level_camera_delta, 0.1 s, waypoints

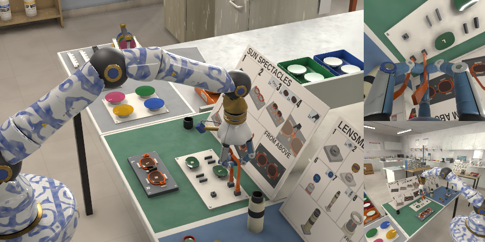R 131 953 1255, 0 100 0, 61 0 79, 2, tips 0 -10 132, 9 6 133, -6 4 132. Base. Camera 1033, -1 54 84, 100 1 0

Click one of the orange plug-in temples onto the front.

R500493500500499501511t500518485i476485473m521488476 B500500500
